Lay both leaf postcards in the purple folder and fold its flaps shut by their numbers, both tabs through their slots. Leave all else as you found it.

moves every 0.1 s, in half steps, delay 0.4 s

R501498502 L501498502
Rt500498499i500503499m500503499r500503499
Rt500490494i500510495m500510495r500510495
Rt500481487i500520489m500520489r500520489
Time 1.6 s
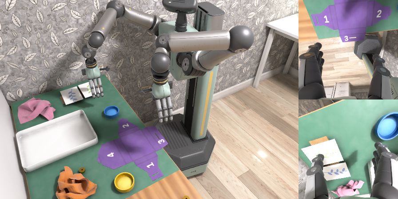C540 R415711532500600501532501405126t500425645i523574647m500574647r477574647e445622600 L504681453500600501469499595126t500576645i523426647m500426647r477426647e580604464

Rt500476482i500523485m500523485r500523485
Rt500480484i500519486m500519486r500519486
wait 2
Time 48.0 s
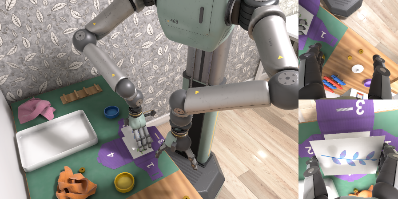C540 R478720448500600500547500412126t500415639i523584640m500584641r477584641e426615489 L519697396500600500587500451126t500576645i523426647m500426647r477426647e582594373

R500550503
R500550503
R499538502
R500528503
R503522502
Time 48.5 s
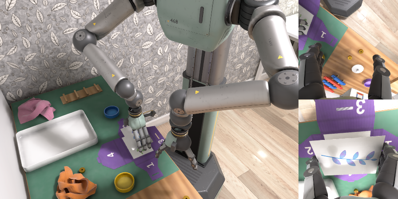C540 R478722448500600500547500412126t500415639i523584640m500584641r477584641e426616489 L519697396500600500587500451126t500576645i523426647m500426647r477426647e582594373

R502512501
hold
hold
Rt500501501
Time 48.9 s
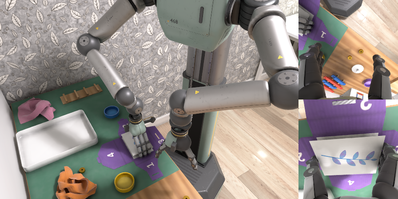C540 R478732448500600500547500412126t500415639i523584640m500584641r477584641e429621490 L519697396500600500587500451126t500576645i523426647m500426647r477426647e582594373

Rt500501500m500499500
Rt500500499m500501500r500501500
Rt500499499i500501499m500501499r500501499
Ri500502499m500501499r500501499
Rt500498500i500502499m500501499r500502499
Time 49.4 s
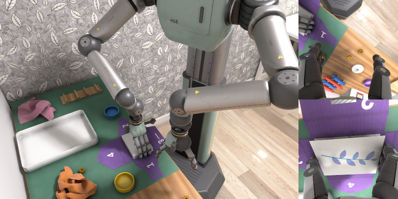C540 R478733448500600500547500412126t500414639i523584640m500584641r477584641e430622490 L519697396500600500587500451126t500576645i523426647m500426647r477426647e582594373

Rt500497498i500504497m500504497r500504497
Rt500495496i500505496m500506496r500505496
Rt500496497i500504497m500504497
Rt500497498i500501499r500502498
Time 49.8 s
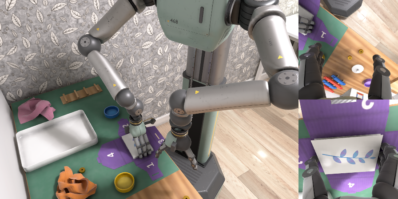C540 R478733448500600500547500412126t500413638i523585640m500585640r477585640e430622490 L519697396500600500587500451126t500576645i523426647m500426647r477426647e582594373

Rt500499499
hold
hold
R500494503
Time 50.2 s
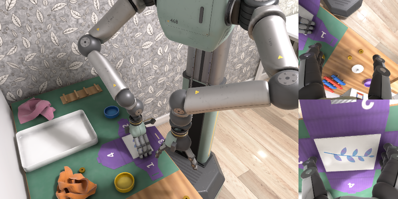C540 R478733448500600500547500412126t500409635i523590636m500590637r477590637e430622490 L519697396500600500587500451126t500576645i523426647m500426647r477426647e582594373

R502486501
R500472500
R500458500e488476493
R500444503e483468492
R500436503
R500446503
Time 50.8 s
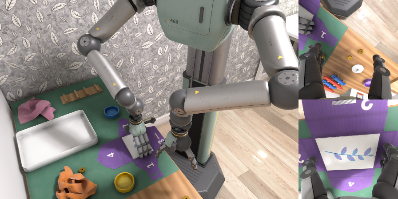C540 R478731448500600500547500412126t500409635i523589637m500590637r477590636e429621490 L519697396500600500587500451126t500576645i523426647m500426647r477426647e582594373

R502460501
R502478501
hold
hold
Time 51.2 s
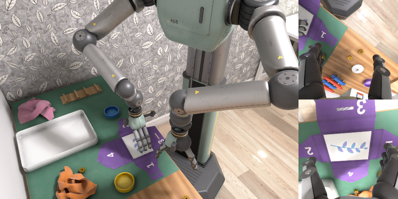C540 R478719448500600500547500412126t500409635i523589637m500590637r477590636e426616489 L519697396500600500587500451126t500576645i523426647m500426647r477426647e582594373

hold
hold
Rt500501501m500499500r500499501
Rt500518511i500490507m500489507r500490507
Rt500552520i500465517m500464517r500463518
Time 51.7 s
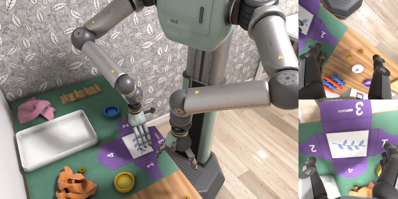C540 R478716448500600500547500412126t500409635i523589637m500590637r477590636e425613489 L519697396500600500587500451126t500576645i523426647m500426647r477426647e582594372

Rt500584516i500440519m500441519r500440519
Rt500604494i500429511m500432512r500436513
Rt500590478i500450504m500449503r500455504
Rt500559476i500474499m500472499r500477500
Rt500529483i500495500m500497500r500488498
Rt500518489i500497497m500486496r500490496
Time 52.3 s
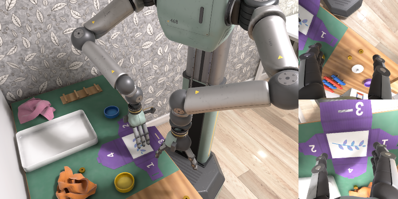C540 R478716448500600500547500412096t500447653i523560652m500560652r477560652e425613489 L519697396500600500587500451126t500576645i523426647m500426647r477426647e582594372

Rt500502497i500493486m500479485r500488485
Rt500488500i500491467m500479466r500493467
Rt500480501i500501458m500482456r500504459
Rt500482501i500508468m500486461r500509468
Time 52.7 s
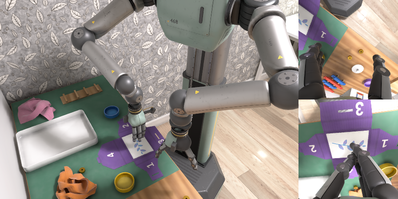C540 R478716448500600500547500412000t500518645i523513656m500529658r477516657e425613489 L519697396500600500587500451126t500576645i523426647m500426647r477426647e582594372

Rm500488471r500509484
Rt500493500
Ri500503498m500500496r500502498
Rt500498499r500501499 B499499501
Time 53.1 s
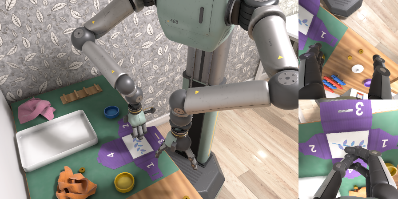C540 R478716448500600500547500412000t500513642i523501625m500525638r477502625e425613489 L519697396500600500587500451126t500576645i523426647m500426647r477426647e582594372

Rt500499500 B496492505
Rt500499501 B492481511
Rt500500501m500499500 B490475514
L495494509498500499500 B491479511
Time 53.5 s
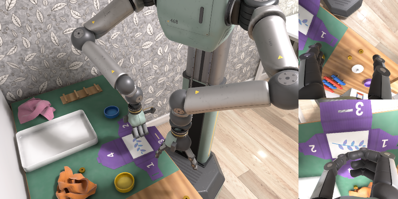C540 R478716448500600500547500412000t500501643i523510609m500513609r477511609e425613489 L519697396500600500587500451126t500576645i523426647m500426647r477426647e582594372

Rt500501501
hold
hold
L509504492
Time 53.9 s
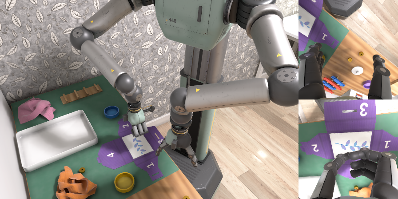C540 R477716452500600500549500413000t500499644i523511608m500512609r477511608e422613492 L519697401500600501589501454126t500576645i523426647m500426647r477426647e582594380

hold
hold
hold
hold
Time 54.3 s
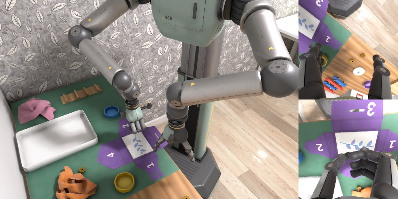C540 R475716454500600500550500413000t500500645i523511608m500512609r477511608e421613493 L518697403500600500589500454126t500576645i523426647m500426647r477426647e582594382

hold
hold
R502502501 L502502501
R500512503e500512500 L500510503e497514500
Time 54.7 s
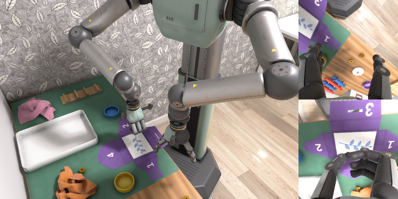C540 R475716454500600500550500413000t500500645i523511608m500512609r477511608e421613493 L518697404500600500589500454126t500576645i523426647m500426647r477426647e582594382

R500522503e500524500 L500522503e498526499
R500524503e498528499 L500526503e498528499
R500516500 L502516501e497518500
hold
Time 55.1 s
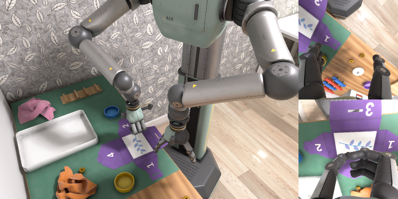C540 R476716454500600500550500413000t500500645i523511608m500512609r477511608e421613493 L518697403500600500589500454126t500576645i523426647m500426647r477426647e582594382

R502498501
R502498504
L500498503
hold
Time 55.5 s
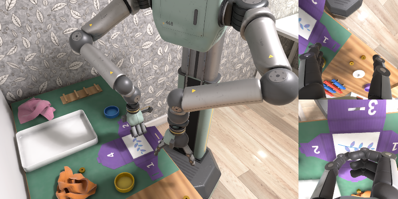C540 R475721454500600500550500413000t500500645i523511608m500512609r477511608e421618493 L518702403500600500589500454126t500576645i523426647m500426647r477426647e582599382

R498492506 L491502511500506500500
R495482512 L480506527498514499500
R489472522498500499500 L463512550497524497500
R483466533496500499500 L448516569495532496500
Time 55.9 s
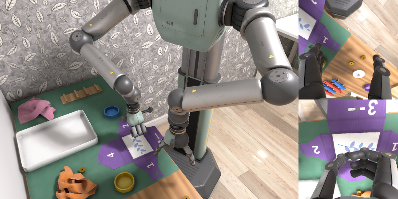C540 R476721454500600500550500413000t500500645i523511608m500512609r477511608e421618493 L519702404500600500589500454126t500576645i523426647m500426647r477426647e582599382

R475470542496502499500 L437518578495536496500e390514525
R473482548497502497500 L433516580495532496500e379496532
R472492552497500497500 L436514577497526497500e391496537
R472498555496500499500 L436512577497522497500e402510546
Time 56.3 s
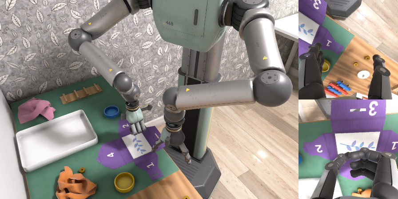C540 R475717456501600500550500413000t500500645i523511608m500512609r477511608e418616495 L514704409501600500584499446126t500576645i523426647m500426647r477426647e575601383

R474500556496502499500 L437510575498518499500e410516552
R472500555497502497500 L434508575497516500500e410508558
R471498557495500496500 L434510575497514500500e406494565
R471498557494500498500 L434510575498514499500e415496570
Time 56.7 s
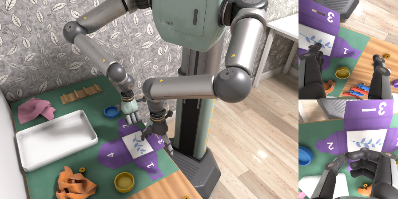C540 R469713466502600497549496413000t500500645i523511608m500512609r477511608e411613507 L500707426503600496569495427126t500576645i523426647m500426647r477426647e551602390

R473500558496500499500 L437518570498516499500e427510575
R474500553496500499500 L445530563498514499500e441520573
R473502551497502497500 L455548551499512502500e462544567
R477508549497502497500 L468568538499510502500e477556562
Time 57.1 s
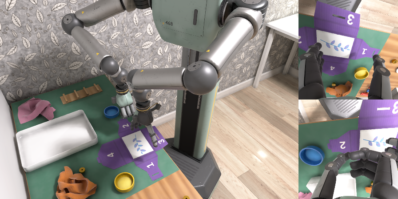C540 R462713477504600494548492413000t500500645i523511608m500512609r477511608e406610524 L485710442503600494559493420126t500576645i523426647m500426647r477426647e530603402

R481520541496500499500 L481572523e488554552
R485534534 L488560514499504502500e498548540
R488536524498500499500 L495540506e509542523
R493532515 L502526501e510530513
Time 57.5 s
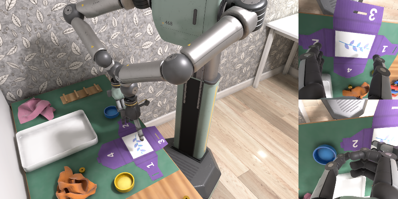C540 R456714489506599490548489413000t500500645i523511608m500512609r477511608e404606543 L472717456504600493550492414126t500576645i523426647m500426647r477426647e517608418

R498520509 L503512500e506516505
R502508504
hold
R500498500
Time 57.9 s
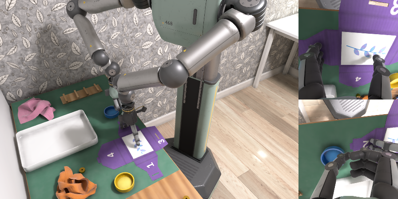C540 R452720497507599488547487413000t500500645i523511608m500512609r477511608e406605553 L469730460504600492547491412126t500576645i523426647m500426647r477426647e516619427

Li500502501
hold
hold
R504498498
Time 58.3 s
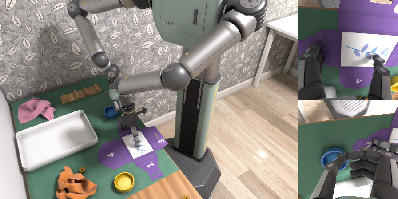C540 R451723498507599488547486413000t500500645i523511608m500512609r477511608e406606553 L469731460503600494547494412126t500576645i523425646m500425646r477426646e518621426

Lm500501500
Li500502501
Lr500501500
Lm500501501
R503498503 L506504502i500502501
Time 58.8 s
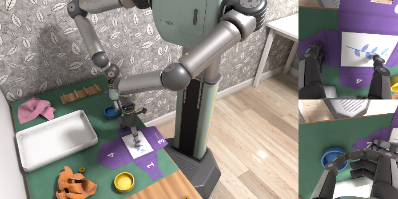C540 R451723498507599488547486413000t500500645i523511608m500512609r477511608e406606553 L469731460503600495547494412126t500576645i523425646m500426646r477426646e518621426

R512498505 L516506506
R518498507 L525508511i500502501
R521498510 L534508513r500500501
R521498509 L532510511
R515498507 L519512505i500504502r500501501
L507514501495502496500i500505502m500503501r500502501
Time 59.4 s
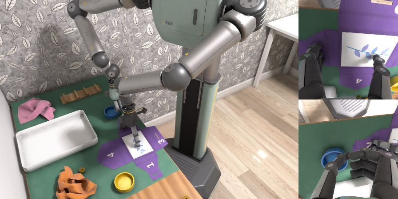C540 R452723498507599488547486413000t500500645i523511608m500512609r477511608e406606553 L470731460503600494548494412126t500576645i523425646m500426647r477426646e518621426

Li500506502m500504501
hold
L507512498i500506502
Li500507503m500504502r500502501
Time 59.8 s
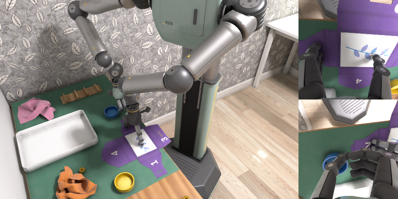C540 R456723500507599488547486413000t500500645i523511608m500512609r477511608e406607553 L473731462502600495548495412126t500576645i523424646m500424646r477425647e520622424

R501504498 Lr500502500
R501522498
R501540496 Li500508503
R501542496500498500500 Lm500505502
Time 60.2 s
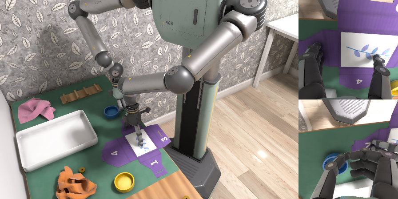C540 R456723500507599488547486413000t500500645i523511608m500512609r477511608e406607554 L473731462502600496547496412126t500576645i523424646m500425646r477425647e521622423

R501534498 Lr500502501
R503526500 Li500508503
R503518500
R503514500t500497502 Li500509503
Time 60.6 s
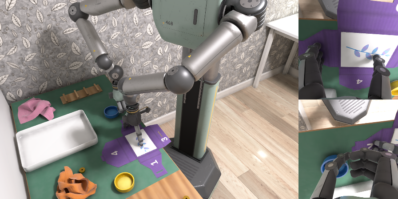C540 R456727499507599488547486413000t500500645i523511608m500512609r477511608e407610552 L473731462502600496547496412126t500576645i523424646m500425646r477426646e521622423

Lm500505502
R503510497t500494504
Rt500493505
R504506495t500492506 Li500509504
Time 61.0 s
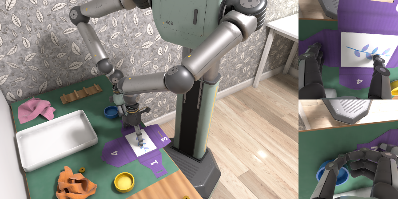C540 R456733499507599488548486413000t500504642i523511608m500512609r477511608e408612550 L473731463502600496547496412126t500576645i523425646m500425646r477426646e520622424

R506500490t500491506
R510494485t500490506
R513496482t500490506
R511498483t500491505e498504477
R507498488 Li500510503r500501501
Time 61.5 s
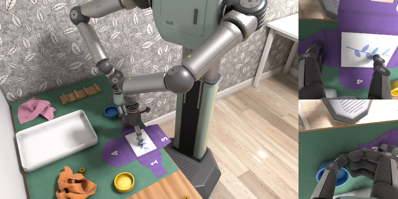C540 R456733499507599488548486413000t500505641i523511608m500512609r477511608e408613550 L473731463502600497547496412126t500576645i523425646m500426647r477427647e521622423

R505498494
Rt500497502
Rt500499501
Rt500500501 Lr500501500
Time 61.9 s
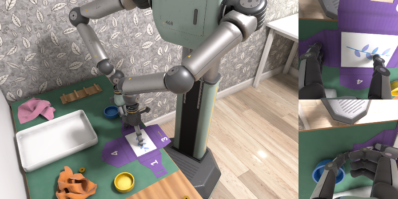C540 R457731496507599488548486413000t500498646i523511608m500512609r477511608e407613547 L473731463502600497547496412126t500576645i523425647m500426647r477426647e521622423

Lr500500499
Rt500501500
R503500500t500501500
R502498501t500502500
R502496501t500502499
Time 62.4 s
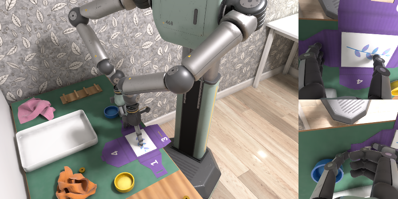C540 R457731496507599488548487413000t500496647i523511608m500512609r477511608e407613547 L473731463502600497547496412126t500576645i523426646m500426647r477427647e521622423

R503494500t500502499 Li500510504r500500501
R503492497
R504490495t500503498 Li500511504r500500501
R504490495 Lm500504501
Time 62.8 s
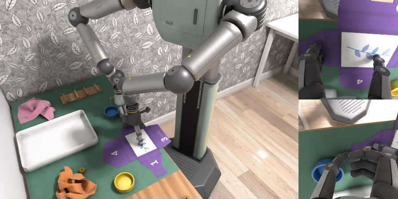C540 R457731496507599488548486413000t500497648i523511608m500512609r477511608e407613547 L473731463502600497547496412126t500576645i523426646m500426647r477426646e521622423

R503494497t500503498
R501496498
R502496501
R498496509
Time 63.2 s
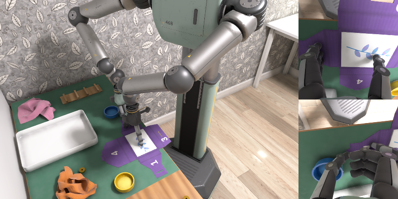C540 R458729495507599488548486413000t500498646i523511608m500512609r477511608e407612547 L473731463502600497547496412126t500576645i523425647m500426647r477426647e521622423

R494500513
R494508513 Lr500500499
R495514512
R499516504 Li500512503
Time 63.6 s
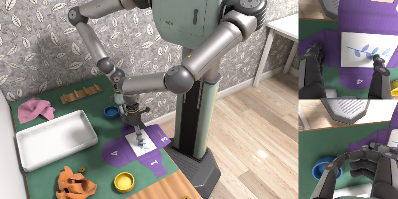C540 R458728495507599488548486413000t500500645i523511608m500512609r477511608e407612547 L473731463502600497547496412126t500576645i523425647m500426646r477426647e520622424

R503512500
R507506495
R506500492 Lm500503502
R506496492
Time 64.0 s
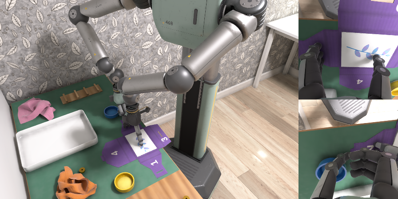C540 R456730498507599488548486413000t500500645i523511608m500512609r477511608e407612549 L473731463502600497547496412126t500576645i523426647m500426646r477426646e520622424

R505494491
R505492491 Li500511504r500500501
R506492490
R507492488
